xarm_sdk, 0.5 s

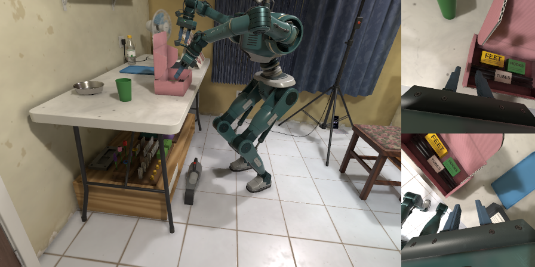R 424 -242 982, 23 -4 -97, 60 -78 18, 34. L 553 63 854, 48 -26 -84, -48 -88 0, 34. Base. Camera 902 1215 1153, -35 -81 -47, -93 37 4
right.set_servo_cartesian([424.4, -241.6, 981.6, 169.6, -9.0, 39.0])
right.set_gripper_position(266)
left.set_servo_cartesian([552.6, 63.5, 853.6, 179.7, -33.1, -28.3])
left.set_gripper_position(266)
base.move(0.0, 0.0, 0.0)

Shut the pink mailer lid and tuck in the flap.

right.set_servo_cartesian([485.8, -310.9, 1019.1, 171.7, -1.3, 59.2])
left.set_servo_cartesian([552.6, 63.6, 853.6, 179.7, -33.0, -28.3])
